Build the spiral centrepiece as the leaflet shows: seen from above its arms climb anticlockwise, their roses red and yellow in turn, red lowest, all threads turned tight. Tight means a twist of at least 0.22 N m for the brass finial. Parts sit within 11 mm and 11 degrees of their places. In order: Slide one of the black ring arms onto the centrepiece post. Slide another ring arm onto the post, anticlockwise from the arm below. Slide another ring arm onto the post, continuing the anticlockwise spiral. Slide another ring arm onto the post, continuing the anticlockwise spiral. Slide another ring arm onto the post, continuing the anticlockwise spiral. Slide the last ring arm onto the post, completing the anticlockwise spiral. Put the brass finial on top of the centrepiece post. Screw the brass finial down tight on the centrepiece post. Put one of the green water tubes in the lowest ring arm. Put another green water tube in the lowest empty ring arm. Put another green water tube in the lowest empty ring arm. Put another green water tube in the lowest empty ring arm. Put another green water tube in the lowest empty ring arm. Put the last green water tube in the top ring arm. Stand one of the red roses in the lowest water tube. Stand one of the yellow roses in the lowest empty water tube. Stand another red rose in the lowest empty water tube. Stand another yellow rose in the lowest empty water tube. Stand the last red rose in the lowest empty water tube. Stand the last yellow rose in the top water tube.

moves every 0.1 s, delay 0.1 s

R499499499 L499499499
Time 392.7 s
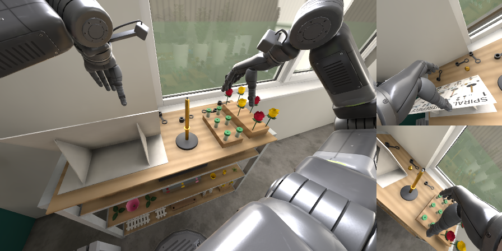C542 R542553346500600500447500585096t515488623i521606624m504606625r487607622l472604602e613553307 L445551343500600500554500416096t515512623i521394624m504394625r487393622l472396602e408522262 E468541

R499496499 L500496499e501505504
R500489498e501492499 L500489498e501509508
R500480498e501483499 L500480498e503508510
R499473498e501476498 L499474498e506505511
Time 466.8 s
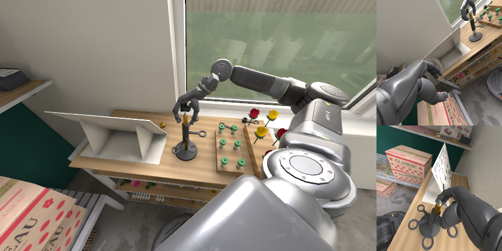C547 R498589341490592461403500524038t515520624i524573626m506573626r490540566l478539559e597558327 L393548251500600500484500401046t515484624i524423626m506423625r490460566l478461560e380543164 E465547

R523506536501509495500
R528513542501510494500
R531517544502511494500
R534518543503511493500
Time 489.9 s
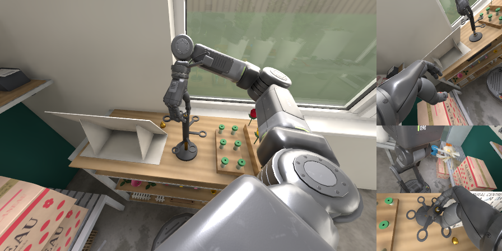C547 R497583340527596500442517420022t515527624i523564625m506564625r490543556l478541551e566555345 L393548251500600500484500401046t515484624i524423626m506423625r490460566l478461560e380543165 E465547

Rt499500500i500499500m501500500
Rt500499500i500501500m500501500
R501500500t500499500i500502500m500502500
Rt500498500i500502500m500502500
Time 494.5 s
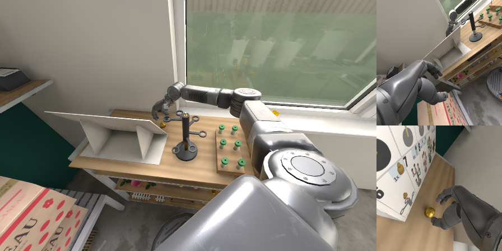C547 R461630385500600500404501528044t515518624i524576626m506576626r490540566l479539559e553572345 L393548251500600500484500401046t515484624i524423626m506423625r490460566l478461560e380543164 E465547

R501524499t500503500i500497500m500497500e498508498
R501522499t500505500i500494500m500494500e498506498
R501516500
R501508500t500505500i500494500m500494500
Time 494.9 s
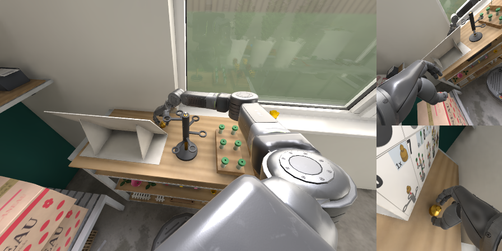C547 R461639385501600500404501528039t515520624i524574626m506574626r490540566l479539559e552575344 L393548251500600500484500401046t515484624i524423626m506423625r490460566l478461560e380543164 E465547

R501503500t500504500i500494500m500494500
Rt500504500i500494500m500494500
Rt500504500i500494500m500494500
Rt501505499i500498499m500498499
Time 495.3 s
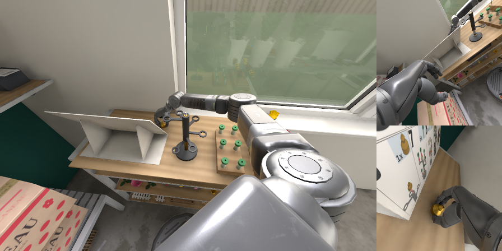C547 R461642385500600500404501528028t515524625i524567626m506567626r490540566l479539559e551576344 L393548251500600500484500401046t515484624i524423626m506423625r490460566l478461560e380543164 E465547

Rt501513497i499495498m500496497r500501498l500501498
Rt502521494i499492497m500493496r500500497l501500497
Ri498490497m500491496l501501497
Rt502520494i498489497m500490497r500500497l501501498
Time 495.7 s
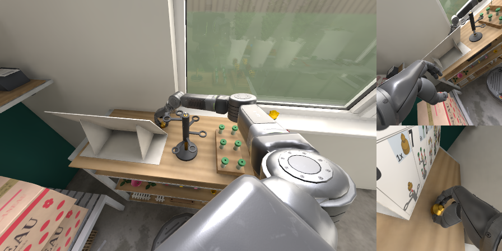C547 R461642385501600500404501528025t515526624i524566625m506566625r490540564l479539557e551576344 L393548251500600500484500401046t515484624i524423626m506423625r490460566l478461560e380543164 E465547

R501497499r500500497l500500498
R501491499l500500498
R501482499r500500497l500500498
R501467499
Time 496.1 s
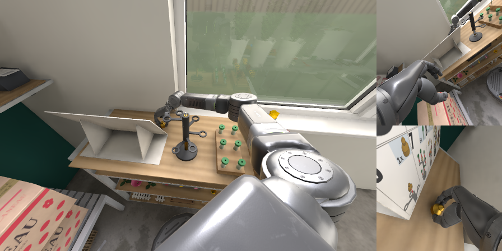C547 R461640384501600500404501528025t515526624i524566625m506565625r490540561l479540555e552576344 L393548251500600500484500401046t515484624i524423626m506423625r490460566l478461560e380543164 E465547

R502454498r500501497l500501498
R505445496500499501500
R507443492500497500500e512475503
R510442488500496500500r499501499l500501498e514473502
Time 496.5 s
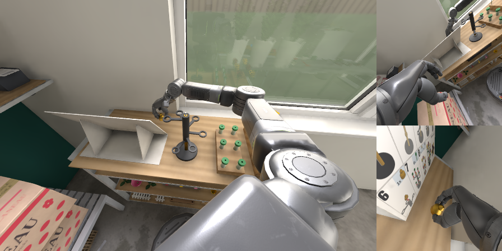C547 R462622383500600500404500527025t515526624i524566625m506565625r491541558l479541552e555570345 L393548251500600500484500401046t515484624i524423626m506423625r490460566l478461560e380543164 E465547

R512443485500495500500
R516445481500494500500
R519448478499493500500i499489497r500501499
R522451474499491500500
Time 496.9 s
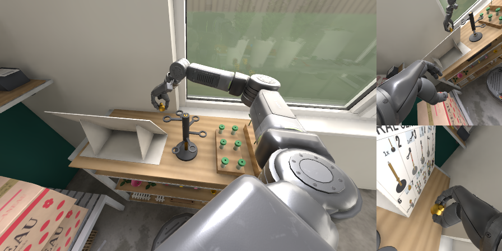C547 R467599377500600501402500520025t515526624i524566625m506565625r490542557l478542551e562560345 L393548251500600500484500401046t515484624i524423626m506423625r490460566l478461560e380543164 E465547

R525455471499490500500
R527459468500489500500
R529461465500488500500
R531465463499487500500e525488489 Le500500500
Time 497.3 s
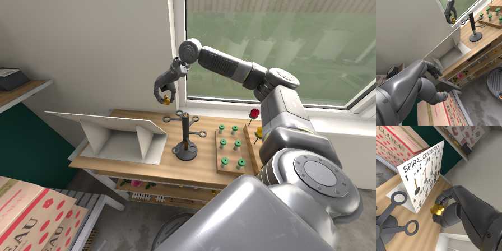C547 R477582365500600501400500506025t515526624i524566625m506565625r490542556l478542551e571554343 L393548251500600500484500401046t515484624i524423626m506423625r490460566l478461560e380543164 E465547

R532468462499487500500e525488488
R532472461499487500500
R532477461499487499500
R528489466499489499500
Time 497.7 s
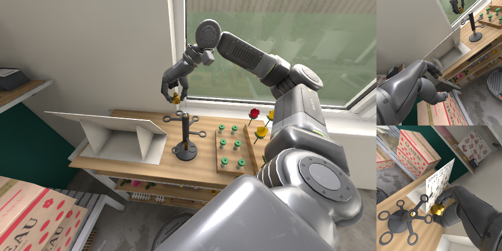C547 R490570349500600501401500488025t515526624i524566625m506565625r490542556l478542551e582550338 L393548251500600500484500401046t515484624i524423626m506423625r490460566l478461560e380543165 E465547

R522501474499491500500
R513512485499494500500
R505515494
R501510499
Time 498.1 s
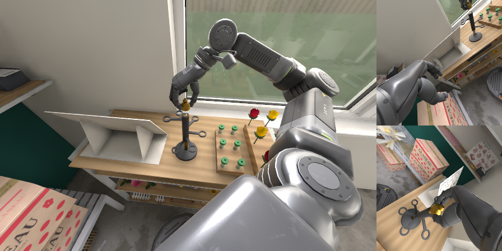C547 R498571340500600500403500477025t515526624i524566625m506565625r490542556l478542551e590551333 L393548251500600500484500401046t515484624i524423626m506423625r490460566l478461560e379543165 E465547

R499503500
hold
hold
hold
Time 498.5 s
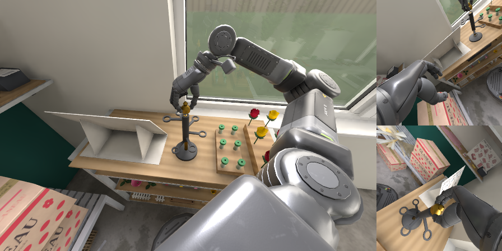C547 R498573340500600500403500477025t515526624i524566625m506565625r490542556l478542551e591552333 L393548251500600500484500401046t515484624i524423626m506423625r490460566l478461560e380543165 E465547

R500503501500500501500
R500506501501500502500
R500507500
R500506500
hold
